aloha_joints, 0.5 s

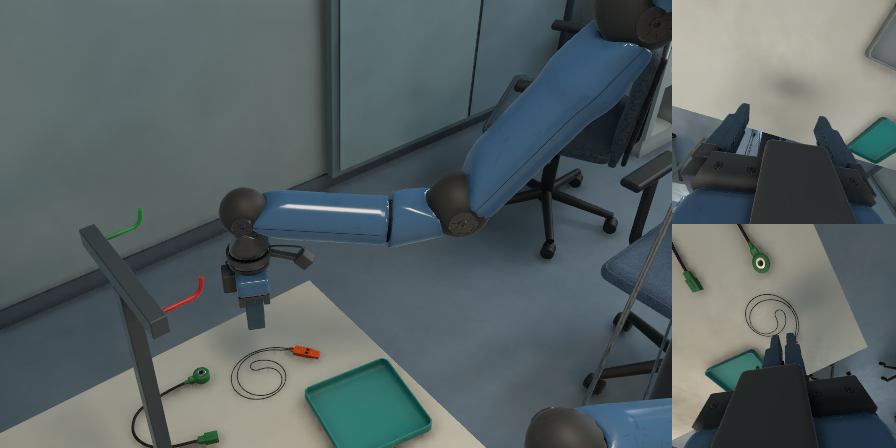R joints 46 27 68 0 -95 -10, 439 -587 111, -1 1 -100, -59 -81 0, 9. L joints -27 26 82 0 -108 27, 532 -11 181, 0 0 -100, 0 -100 0, 94. Torso joints 786. Camera 998 132 1022, -57 -54 -62, -69 73 0
[-0.464, 0.453, 1.437, 0.000, -1.890, 0.464, 1.00, 0.802, 0.473, 1.182, 0.000, -1.663, -0.175, 0.10, 0.786]

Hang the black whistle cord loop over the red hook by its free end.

[-0.464, 0.454, 1.436, 0.000, -1.890, 0.464, 1.00, 0.806, 0.516, 1.069, 0.001, -1.587, -0.099, 0.10, 0.786]
